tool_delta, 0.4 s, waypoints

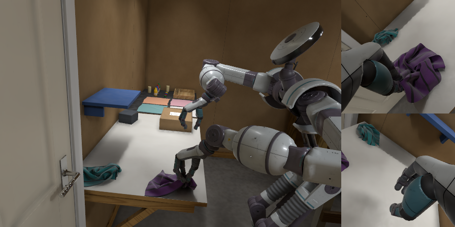R 147 480 1242, 0 100 0, -100 0 7, 36, tips 22 30 153, 29 86 154, 6 86 154. L 107 568 870, -1 100 -1, 93 0 -38, 0, tips 18 -50 154, 26 -67 156, 6 -64 154. Base. Camera 1509, 2 32 95, 100 -7 0

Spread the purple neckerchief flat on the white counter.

R555501519500500500501t500500500i500500500m500500500 L484511492500501522500t508466485i504523490m501510496 B500500500
